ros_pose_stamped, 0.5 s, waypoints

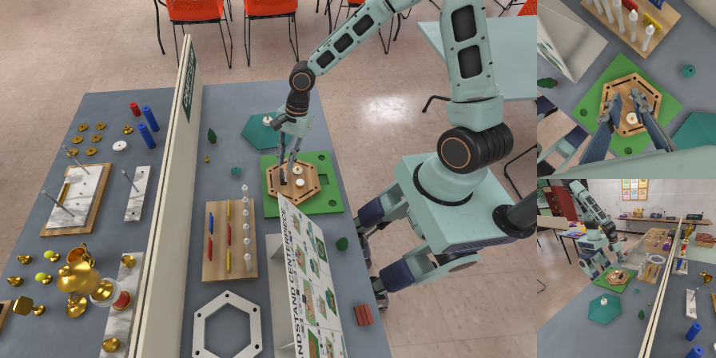R 418 -199 939, 17 20 -96, 78 -62 1, 22. Base. Camera 539 366 1659, -6 -57 -82, -99 14 -2
pose: {position: {x: 0.4180, y: -0.1992, z: 0.9389}, orientation: {x: -0.892, y: -0.431, z: -0.123, w: 0.054}}
gripper: {position: 0.0219}
base: {forward: 0.0000, left: 0.0000, turn_left: 0.000}

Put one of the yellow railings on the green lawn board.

pose: {position: {x: 0.6167, y: -0.1915, z: 0.9391}, orientation: {x: -0.792, y: -0.608, z: -0.035, w: 0.026}}
